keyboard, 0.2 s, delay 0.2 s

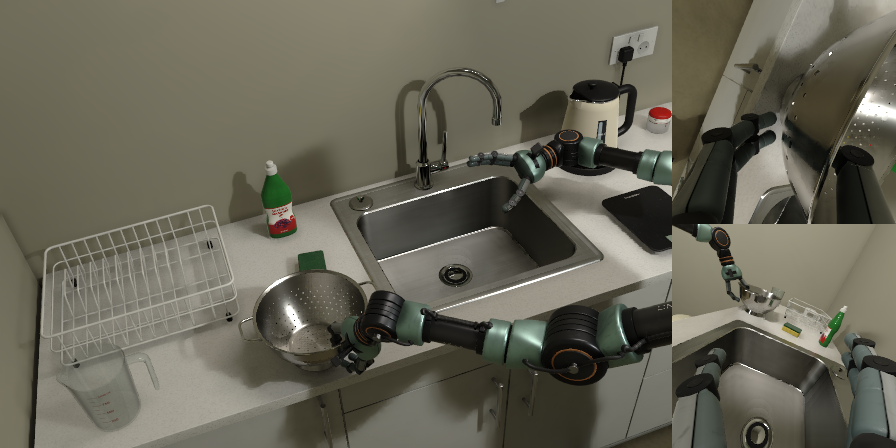R 275 970 1318, -90 7 -43, -42 -42 81, 126, tips 0 -75 146, 12 74 147, -12 74 147. L -94 1054 892, -38 84 39, -59 -54 60, 21, tips 0 22 145, 12 -16 146, -12 -16 146. Camera 2021, -7 62 78, 99 10 0

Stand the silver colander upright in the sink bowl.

L> w1 x13 thumb 0 -2 -1 index 0 3 -1 middle 0 3 -1
